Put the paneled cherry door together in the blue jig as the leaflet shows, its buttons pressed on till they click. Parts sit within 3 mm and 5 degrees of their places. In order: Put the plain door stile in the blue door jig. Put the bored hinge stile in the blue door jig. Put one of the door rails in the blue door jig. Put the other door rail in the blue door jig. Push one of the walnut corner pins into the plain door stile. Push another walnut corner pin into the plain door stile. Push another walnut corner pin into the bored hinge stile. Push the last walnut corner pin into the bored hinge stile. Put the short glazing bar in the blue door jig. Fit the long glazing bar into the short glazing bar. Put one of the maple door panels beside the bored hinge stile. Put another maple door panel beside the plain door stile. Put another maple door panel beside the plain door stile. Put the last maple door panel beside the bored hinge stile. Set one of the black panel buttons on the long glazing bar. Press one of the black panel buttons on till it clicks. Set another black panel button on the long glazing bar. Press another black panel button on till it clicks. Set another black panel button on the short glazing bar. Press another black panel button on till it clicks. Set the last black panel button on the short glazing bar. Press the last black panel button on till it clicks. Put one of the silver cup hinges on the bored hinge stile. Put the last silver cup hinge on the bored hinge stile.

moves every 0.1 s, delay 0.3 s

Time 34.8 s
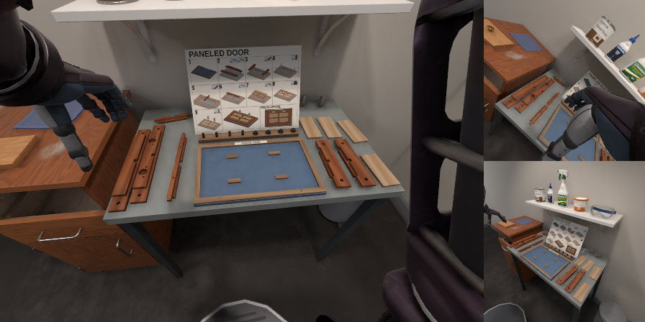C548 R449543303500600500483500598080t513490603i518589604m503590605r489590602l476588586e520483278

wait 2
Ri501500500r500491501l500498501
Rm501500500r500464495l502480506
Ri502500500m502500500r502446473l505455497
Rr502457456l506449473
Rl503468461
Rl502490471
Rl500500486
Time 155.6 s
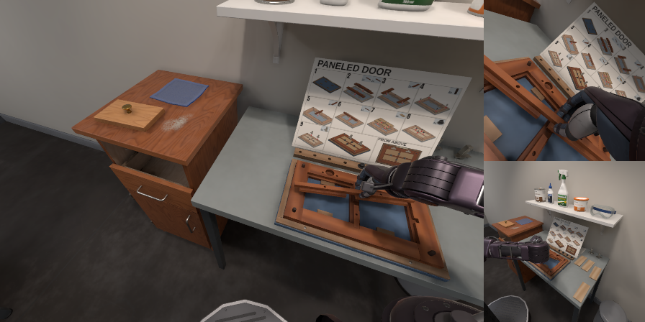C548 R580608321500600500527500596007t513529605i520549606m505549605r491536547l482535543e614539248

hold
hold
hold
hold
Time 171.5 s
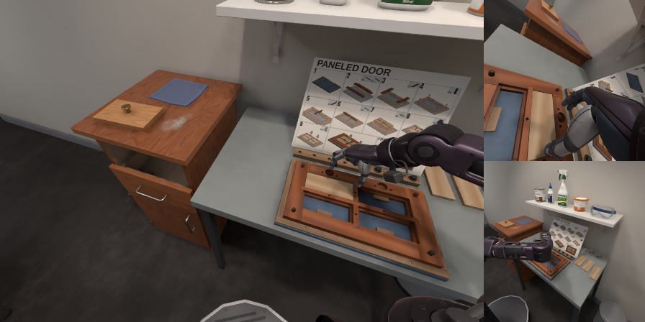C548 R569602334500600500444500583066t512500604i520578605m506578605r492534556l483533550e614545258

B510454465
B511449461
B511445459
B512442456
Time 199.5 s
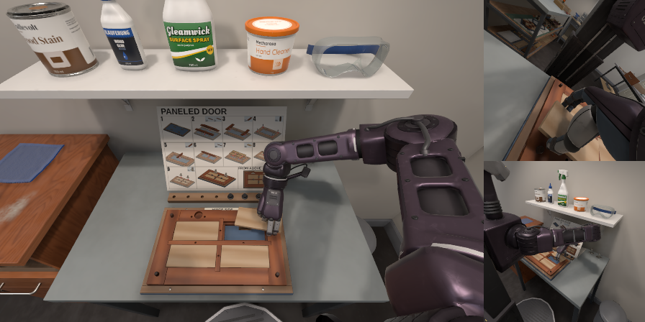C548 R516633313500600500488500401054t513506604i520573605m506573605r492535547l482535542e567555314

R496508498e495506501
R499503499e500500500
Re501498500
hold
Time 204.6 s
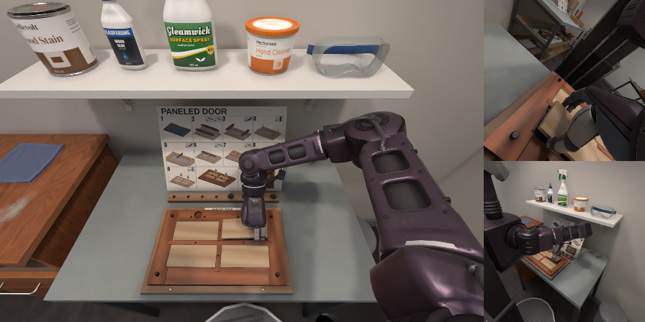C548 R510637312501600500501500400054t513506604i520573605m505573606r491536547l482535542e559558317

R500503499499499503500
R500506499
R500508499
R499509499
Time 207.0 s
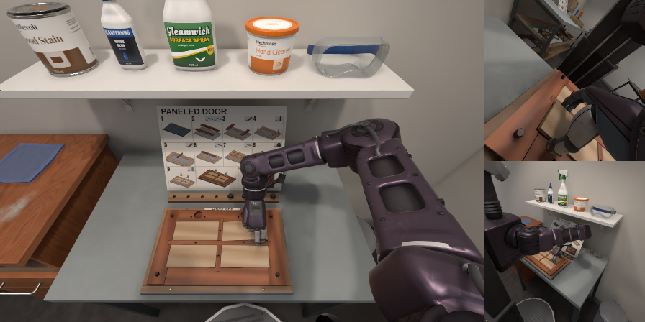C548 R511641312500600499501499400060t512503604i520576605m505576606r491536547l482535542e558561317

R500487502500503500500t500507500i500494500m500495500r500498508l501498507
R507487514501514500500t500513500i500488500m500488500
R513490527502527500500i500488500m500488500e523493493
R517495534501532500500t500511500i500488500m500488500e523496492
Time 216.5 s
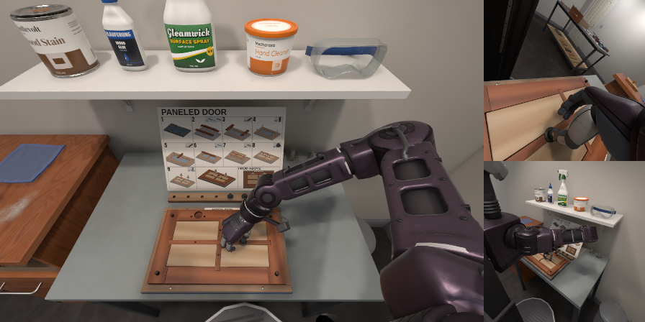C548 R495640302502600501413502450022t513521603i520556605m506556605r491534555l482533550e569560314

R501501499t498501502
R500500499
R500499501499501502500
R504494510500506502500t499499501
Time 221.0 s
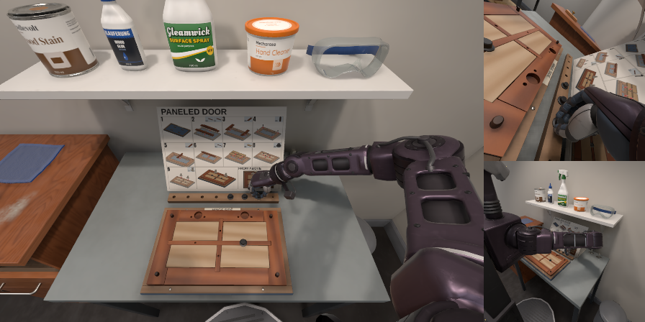C548 R513645344500600500403500526008t513528605i520549605m506550605r491533552l483533547e579562307

R486475488500494500500m499496498r500501498l500501498e501481502
R474475477500488500500t501509498e494481506
R462483468500483500500e484488511
R455492463500480500500e476496514
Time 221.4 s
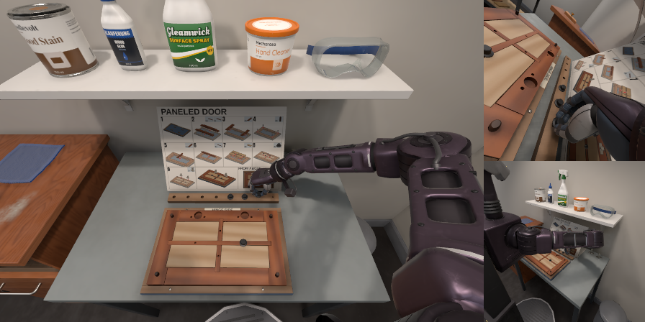C548 R513640343500600500403500525008t512528604i520549605m506550605r492533550l482533545e580558307

R454498461500479500500r500501499l500501499e472500515
R453499461500479500500e466500516
R454500461500479500500t501507498i499496499m500497499
R454500460500479500500t501506498m500498499r500501500l500500501
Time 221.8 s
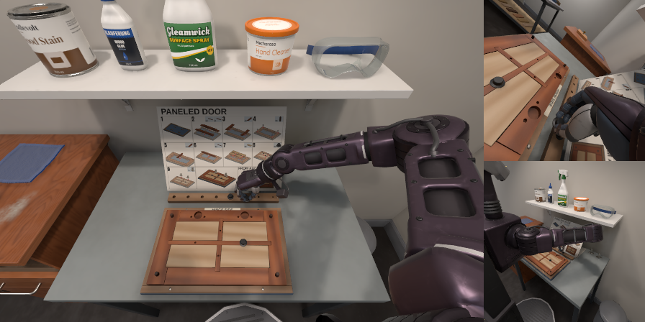C548 R498634331500600500400500502008t512528605i520549605m505549605r492534549l482534544e571554312

R454500460500479500500
R455500462500480500500r500500501
R461503467499483500500i500496499e458507507
R468505473499486500500e464508504
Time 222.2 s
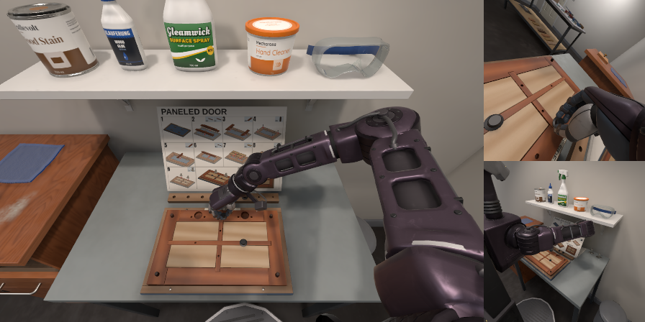C548 R480634316500600500404501473008t512528604i520549605m505550605r492535548l482534543e556556318

R480509482500491500500e477510501
R489510490500495501500e489512499
R496507495m500497499
R498503498t500507498
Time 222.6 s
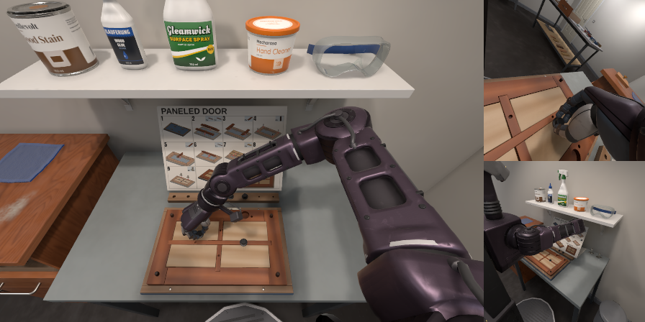C548 R466635304501600500412501452008t512528604i521549606m505550605r492535549l482534544e542559320

hold
hold
hold
R500500501497500497500
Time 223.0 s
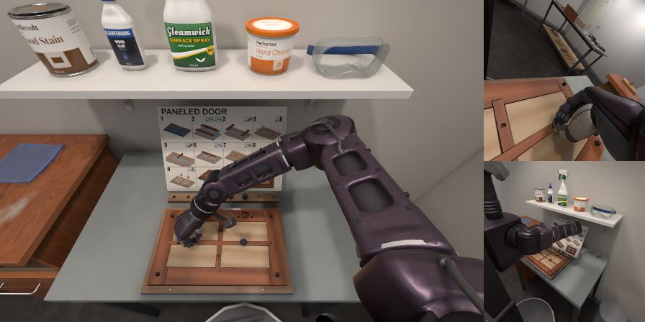C548 R464638302500600499413500450008t512528604i521548606m505550605r492535549l482534544e541561319

R500501502494500495500
R499501501493500495500
R499501500494500496500
R499502500
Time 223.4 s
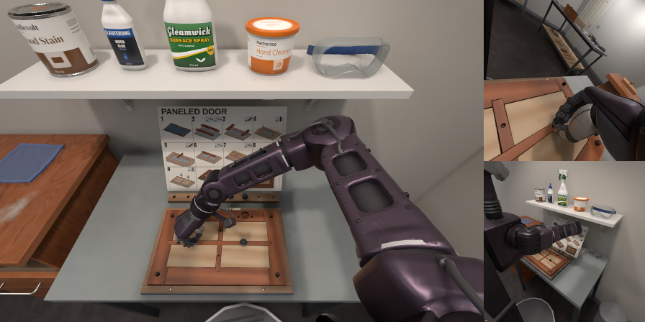C548 R465638303502600497413500450008t512528604i521548606m505550605r492535549l482534544e540563319

R499505499
R499506499
R499506499
hold
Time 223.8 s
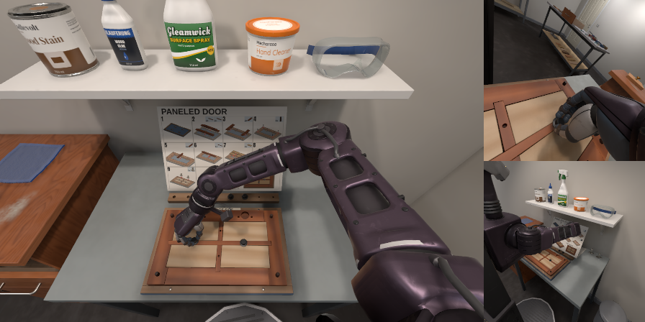C548 R465639303507599490413501450008t512528604i521548606m505550605r492535549l482534544e539565319

Rt502507498i498496498m500497498r500501499
hold
hold
hold
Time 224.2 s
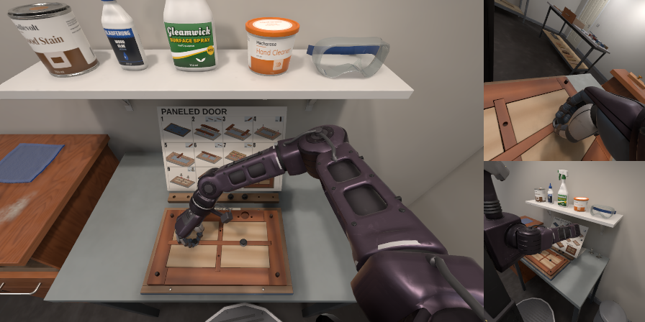C548 R465641303507599490413501450008t512528604i521548606m505550605r492535549l482534544e539567319

Rt500504499i500498500m500499500
Rt499500500i501500500m500500501
Rt500498500i500502500m500502500
Rt500496500i500504500m500504500
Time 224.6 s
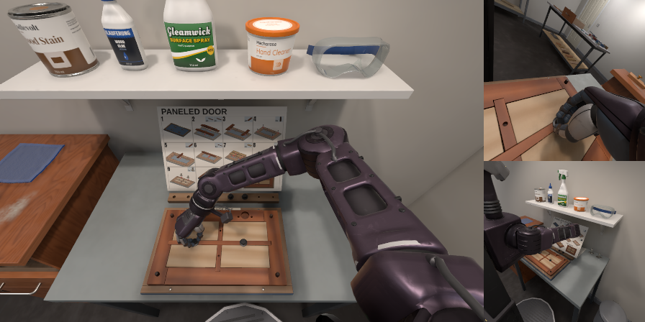C548 R465641303507599490413501450008t513528604i520549605m505549604r492536548l482534544e539566319

Rt500495500i500507500m500507500r500500501l500500501
Ri500506500r500500503l500500502
R500500499r500498505l500499503
Ri500501500r500499503l500500503
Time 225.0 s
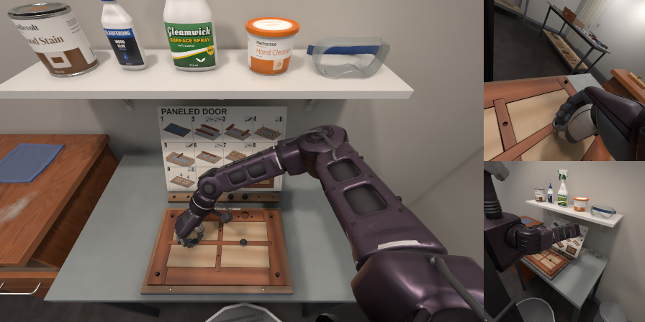C548 R465641303507599490413501450014t513525605i520552606m505552605r492536548l482534544e539567319

R499496499
R498490498r500499503l501499503
R495488496504500502500
R490493492508500505500r500500502l500500501
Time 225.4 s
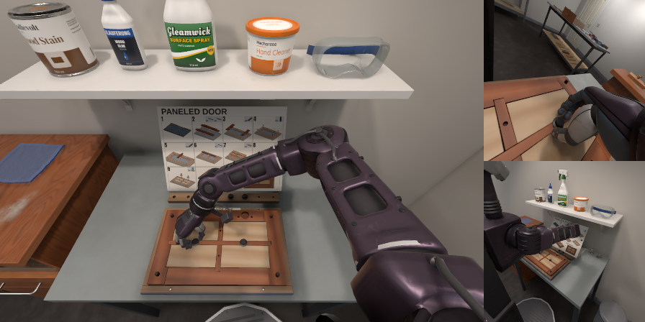C548 R465641303507599490413501450022t513522605i520557605m505557605r492535552l481534547e539566319

R489501490509500506500r500500501l500500501e490488502
R493506493e492495501
R497509497e495501500
R499511499
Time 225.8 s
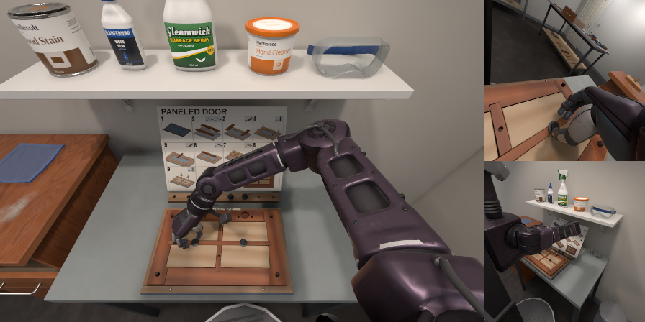C548 R462638301503600497413501450022t513522605i520557605m505557605r492534555l482533549e537562319

R500514499t499502500
R500517499
R500519499
Rt499503500
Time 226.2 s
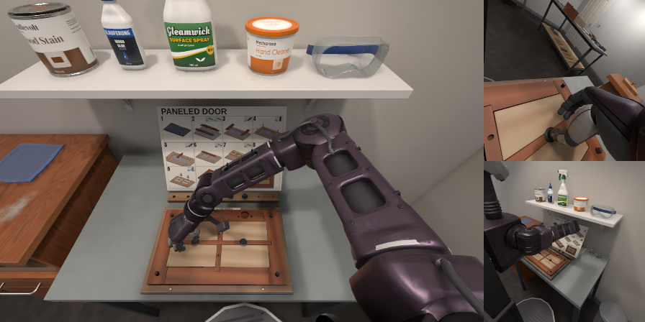C548 R460639301500600500413501450024t513520604i520557605m505557605r492534555l482533550e535561320

R501518500499499501500
Rt499504501
Rt499504501
R500518499t498505501
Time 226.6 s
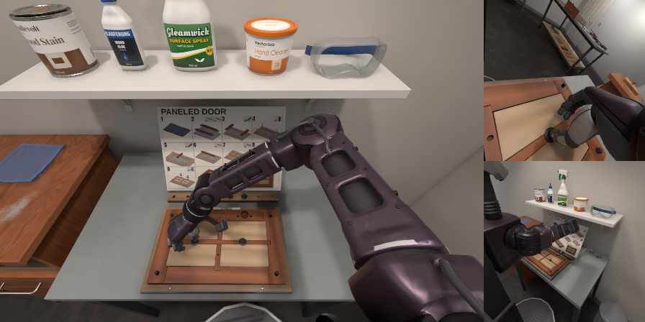C548 R460639302502600501413502451024t513520604i520557605m505557605r492534555l482533550e534561321

R500520499
R500521499
R500522499
Rt498506501
R498502503500500500500t497505501i500502500m500502501
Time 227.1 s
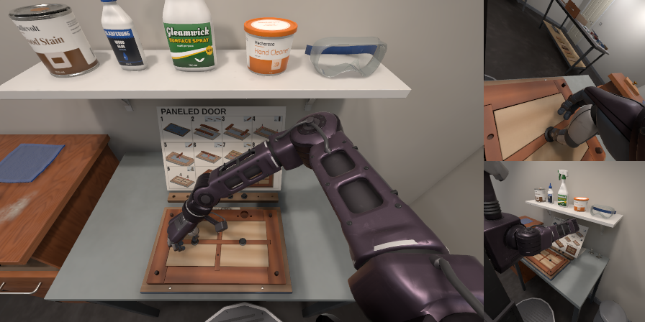C548 R460639302502600502413503450024t513520604i520557605m505557605r492534555l482533550e534560321

R498502503
Rt497503500
Rt498501500
R500503499499500501500t498501499
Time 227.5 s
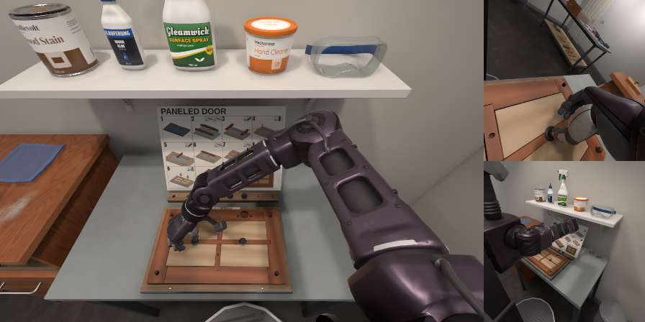C548 R460638302504600503413505450023t513523605i520558605m505558606r492534555l482533550e534559320

Rt499500499
Rt499499499
R500501500t499501499i500498500m500498500
R500495499
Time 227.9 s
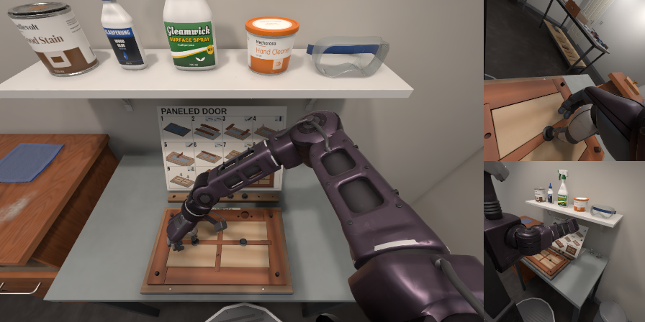C548 R460638302503600502413503450023t512522605i520559605m505559606r492534555l482533550e534560320

R503491505499500501500t499500500i500499500m500499500
R514491522498500502500t501499500
R526495539498500503500
R532498547t501499500
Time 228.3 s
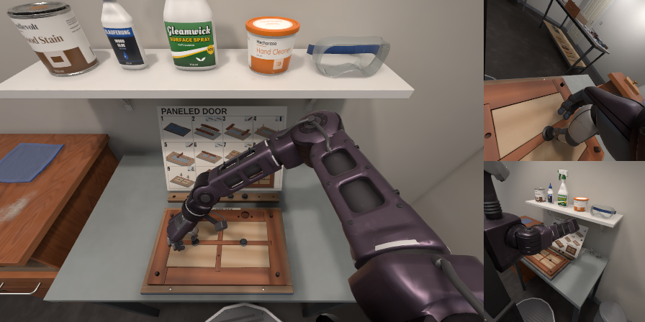C548 R461637302502600502413503450021t511523604i520557605m505557606r492534555l482533550e536559320

R532500547499499501500e527510495
R531500547
R529500546t500499500
R529500545
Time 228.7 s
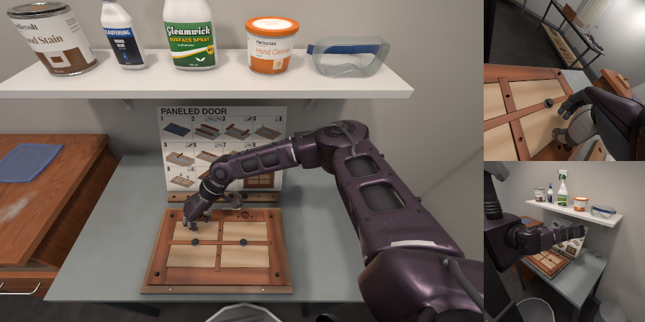C548 R472635318499600499413499450023t512522604i520557605m505557606r492534555l482533550e549564318

R527502541
R523506535
R517510525
R509512514
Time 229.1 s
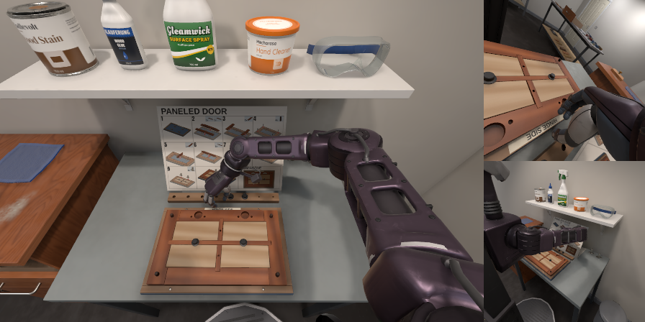C548 R483636336499600499414499450023t512521604i520557605m505557606r492534555l482533550e553567317

R504511506
Re497500500
hold
hold
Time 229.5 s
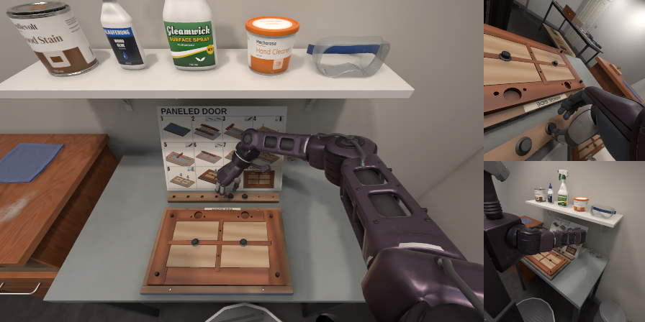C548 R489640344499600499414499450024t512521604i520557605m505557606r492534555l482533550e551571316

hold
R500505499
R500509499501500499500
R500511499
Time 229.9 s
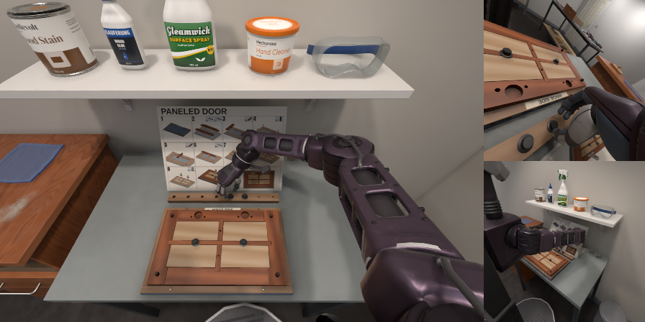C548 R489640344499600499414499450024t512521604i520557605m505557606r492534555l482533550e551571316

R500509498
R499506498
R499502499
hold
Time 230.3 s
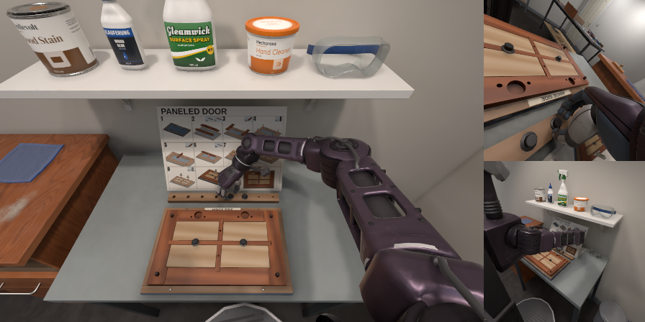C548 R489644344500600500414500450024t512521604i520557605m505557606r492534555l482533550e550573316

Rt500505500i500494500m500494499
hold
Ri500494500m500494500
Rt500504500i500494500m500495500
Rt500504500i500494500m500495500
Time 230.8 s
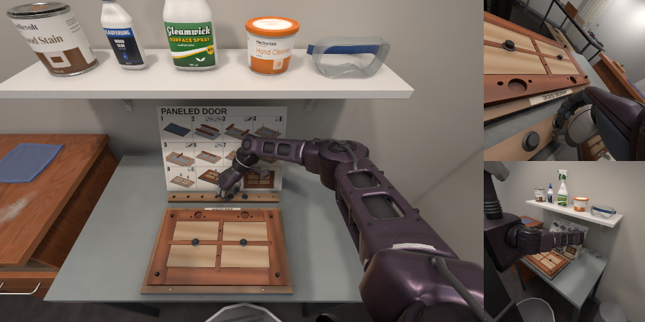C548 R489645344500600500414500450019t512523604i520554606m505554605r492534555l482533550e550573316

Rt500499500i500494500m500495500
Ri499498499m500495500
Rm500494500
Rt501504499i499497499m500499499
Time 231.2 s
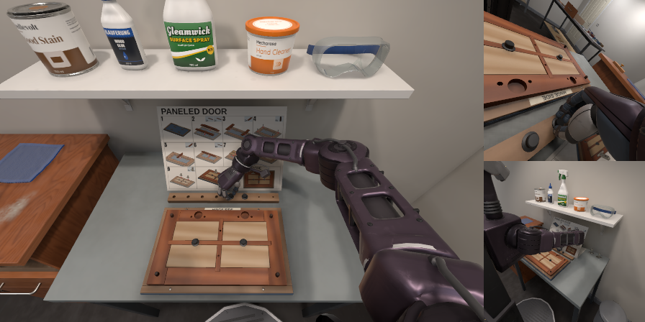C548 R489645344500600500414500450010t512526605i521548606m505549606r492534555l482533550e550573316

Rt501510498i499495499m500499498r500500499l500500499
Rt501513497i499493499m500497498r500500497l501500498
Ri499494498
Rt501510498l501500498
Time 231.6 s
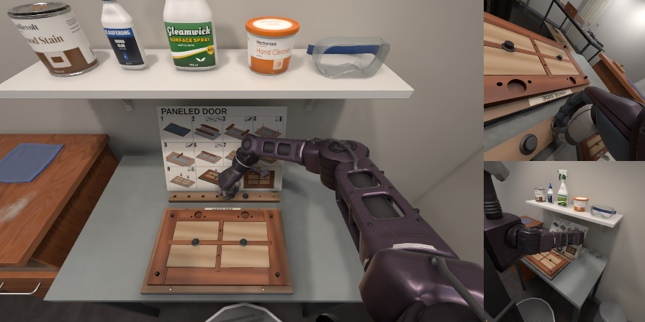C548 R489645344500600500414500450010t512524605i520546605m505546606r492534555l482533550e550573316

R499498499t501510497m500496498r500500498l500500498
R499495499r500500498l500500498
R500488499t501508498i499495499m500498499r500500498l500500498
R499480497i499495498r500500498l500500498
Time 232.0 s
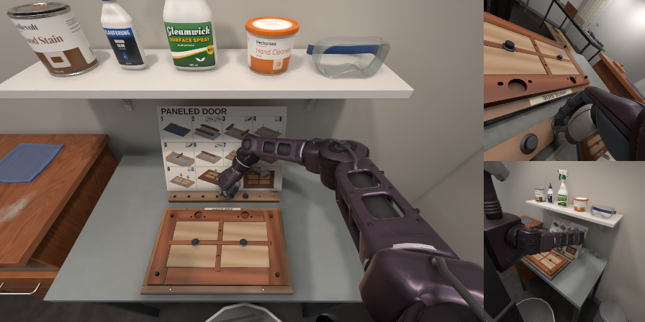C548 R489645344500600500414500450008t512525605i520545606m505546605r492534553l483533548e550573316

R497474484
R495474468r499501499l500501499e523477500
R494482453e525479498
R493491444t502509498i498495498m500497498e521484497
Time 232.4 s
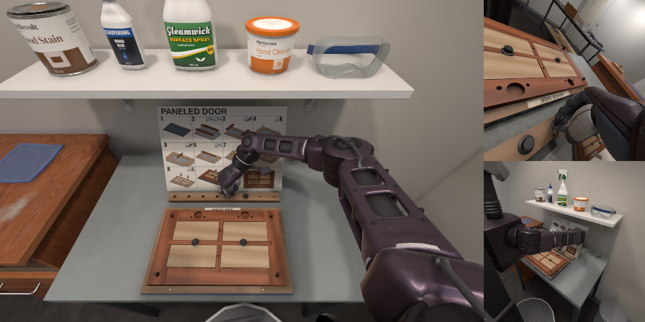C548 R489639343500600500414500450008t512525604i521545606m505547605r492534550l482533545e553569316

R492497440t503510498i498494498r500501499l500501499e515490497
R492499441m500496498e508489499
R492500441r500501498e502489501
R492500443t502510497i498493497l500500499e496488503
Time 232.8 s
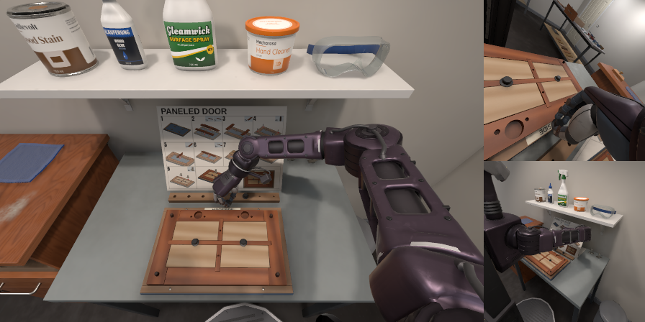C548 R486633325500600501414501450008t512525605i520545606m505547605r491534549l482534545e561562316

R493503450r500501499
R494506459
R496509473
R498510486
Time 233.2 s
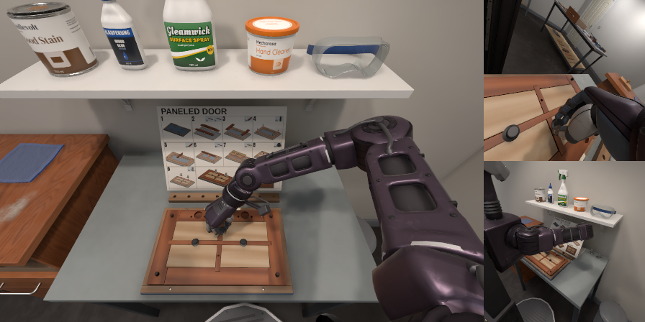C548 R484633303500600501414500450008t513525605i520545606m506546605r492535547l482535543e560558317

R499507495
R499503498
hold
hold
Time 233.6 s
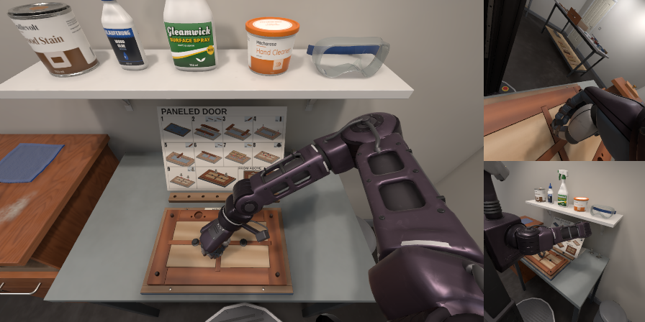C548 R483637294500600500414500450008t513525605i520546605m506546605r492536547l482535543e558560317

hold
Rm499497499
hold
R500500500
Rt502507498i499494498m500499499
